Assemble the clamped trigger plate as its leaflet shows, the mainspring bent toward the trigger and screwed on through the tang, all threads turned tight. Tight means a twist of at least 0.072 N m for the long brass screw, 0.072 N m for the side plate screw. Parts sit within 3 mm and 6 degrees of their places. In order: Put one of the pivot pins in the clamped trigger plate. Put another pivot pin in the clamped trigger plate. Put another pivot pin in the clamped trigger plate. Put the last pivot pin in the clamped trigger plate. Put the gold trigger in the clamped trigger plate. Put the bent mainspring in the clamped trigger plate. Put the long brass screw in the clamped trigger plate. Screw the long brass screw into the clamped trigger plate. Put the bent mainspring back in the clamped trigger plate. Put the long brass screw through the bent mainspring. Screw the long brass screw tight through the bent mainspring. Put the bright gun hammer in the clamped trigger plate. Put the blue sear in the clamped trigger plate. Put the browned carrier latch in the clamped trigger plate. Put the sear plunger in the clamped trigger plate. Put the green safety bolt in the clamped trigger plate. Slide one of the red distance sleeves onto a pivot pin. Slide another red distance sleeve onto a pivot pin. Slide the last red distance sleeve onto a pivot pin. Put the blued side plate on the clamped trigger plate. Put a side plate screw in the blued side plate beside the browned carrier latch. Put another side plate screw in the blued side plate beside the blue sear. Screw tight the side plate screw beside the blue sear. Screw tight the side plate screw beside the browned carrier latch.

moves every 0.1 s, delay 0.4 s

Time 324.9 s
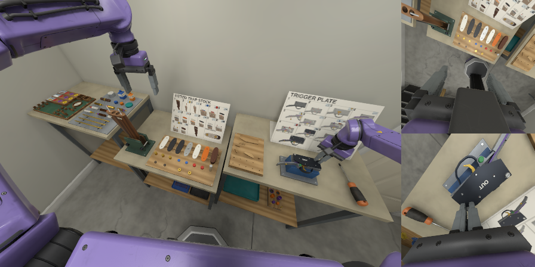C550 R641642332500600500465500594008e629557254 L446569364500600500599500490094e416516286

R500501500500573500500
R500501500500572500500
R500501499500572500500
R500501499500572500500
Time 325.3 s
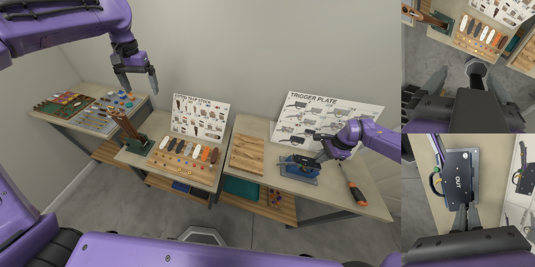C550 R641642332500600500539500592008e629557254 L446569364500600500599500490094e416516286

R500501499500572500500
R500501499500572500500
R499501499500572500500
R499501499500572500500
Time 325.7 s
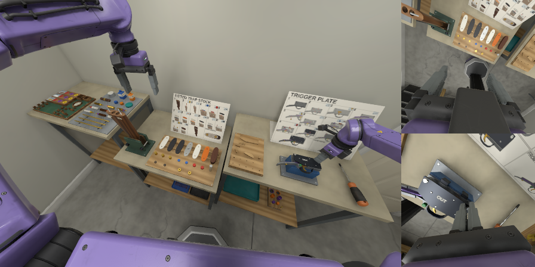C550 R641642332500600500598500518008e629557254 L446569364500600500599500490094e416516286

R499501499500572500500
R499501499500572500500
R499501499500572500500
R499501500500572501500
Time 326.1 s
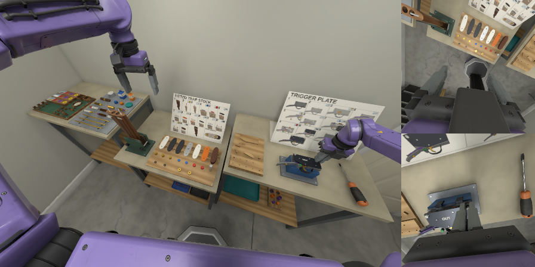C550 R641642332500600500577500437008e629558254 L446569364500600500599500490094e416516286

R499501500500572501500
R500501500500573501500
R500501500499573500500
R500501500500573500500
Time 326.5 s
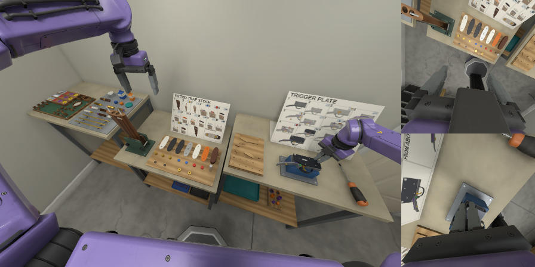C550 R641642332501600500513500401008e630558254 L446569364500600500599500490094e416516286

R500501500500572500500
R500501500500572500500
R500501499500568500500
R500501499500548500500
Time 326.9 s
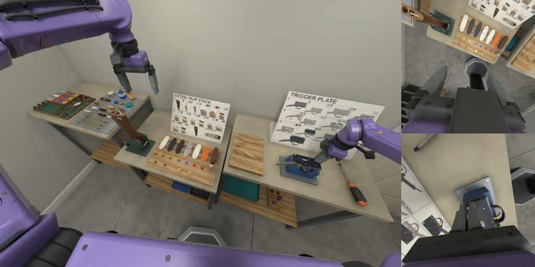C550 R641642332500600500432500427009e630558254 L446569364500600500599500490094e416516286

R500501500500525500500
hold
hold
hold
